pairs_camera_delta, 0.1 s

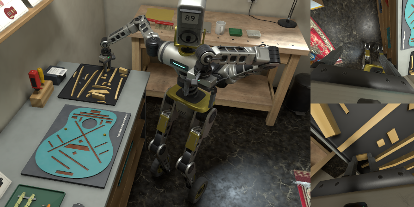R -342 -248 2109, -2 77 64, -57 51 -64, 31. L 179 -20 1222, -3 77 64, -76 -43 48, 110. Base. Camera 1181, 3 -77 -64

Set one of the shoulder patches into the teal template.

R: position x=+2 y=-12 z=-21 rotation rx=+0.0 ry=+0.8 rz=+0.7 grip=-30 | L: position x=+0 y=+0 z=+0
